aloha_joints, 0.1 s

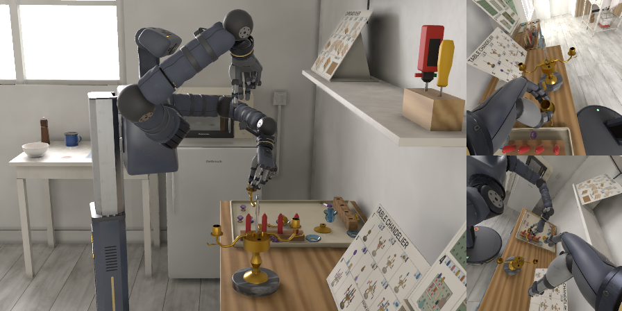R joints 51 124 -17 92 154 -107 -53, 220 -460 606, 0 0 -100, 50 87 0, 96, tips 15 -12 123, 24 106 124, 6 107 125, -10 40 66, -21 39 60. L joints 86 8 -94 90 112 -55 -6, 373 -150 254, -40 4 -92, -4 100 7, 20, tips 15 -29 124, 24 -63 126, 6 -64 125, -10 -43 56, -22 -42 51. Torso joints 745. Base. Camera -219 -1787 829, 29 92 -26, 95 -30 1
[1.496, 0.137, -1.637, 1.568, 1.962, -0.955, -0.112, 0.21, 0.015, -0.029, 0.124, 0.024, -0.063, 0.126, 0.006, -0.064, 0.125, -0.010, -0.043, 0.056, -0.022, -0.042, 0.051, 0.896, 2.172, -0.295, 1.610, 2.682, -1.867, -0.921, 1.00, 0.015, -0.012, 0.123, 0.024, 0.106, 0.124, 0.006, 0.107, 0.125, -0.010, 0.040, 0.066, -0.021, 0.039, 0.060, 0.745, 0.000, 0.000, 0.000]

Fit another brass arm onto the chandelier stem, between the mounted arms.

[1.526, 0.000, -1.638, 1.531, 1.924, -0.904, 0.014, 0.05, 0.017, -0.044, 0.120, 0.022, -0.052, 0.122, 0.006, -0.058, 0.123, -0.010, -0.043, 0.056, -0.022, -0.042, 0.050, 0.892, 2.173, -0.291, 1.606, 2.684, -1.869, -0.921, 1.00, 0.015, -0.012, 0.123, 0.024, 0.106, 0.124, 0.006, 0.107, 0.125, -0.010, 0.040, 0.065, -0.021, 0.039, 0.059, 0.744, 0.000, 0.000, 0.001]
